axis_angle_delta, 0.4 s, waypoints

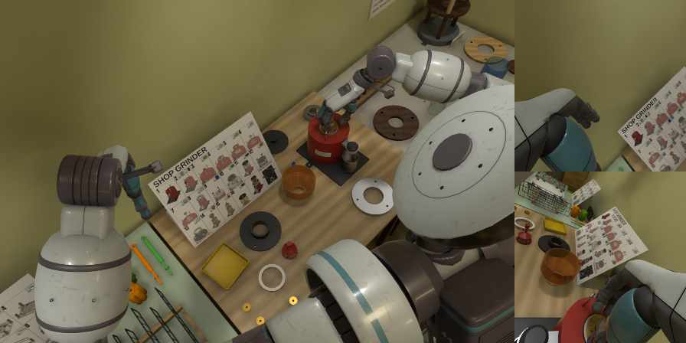R 641 -178 202, 2 4 -100, 25 97 4, 32, tips 21 33 153, 34 83 155, 10 87 156. L 514 479 511, 0 0 -100, -100 0 0, 119, tips 21 14 152, 30 -130 154, 6 -130 154. Base. Camera -4 361 1208, 51 -18 -85, -45 -89 -9

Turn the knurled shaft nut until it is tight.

right position: 2.4 0.6 -0.1; rotation: 0.19 0.93 -0.30 0.4; gripper: 2.8; thumb: 0.0 0.1 0.0; index: -0.1 -0.1 0.0; middle: -0.1 -0.7 -0.3
left position: 0.3 0.0 -0.1; rotation: 0.39 0.92 0.07 0.2
base: 0.0 0.0 0.0
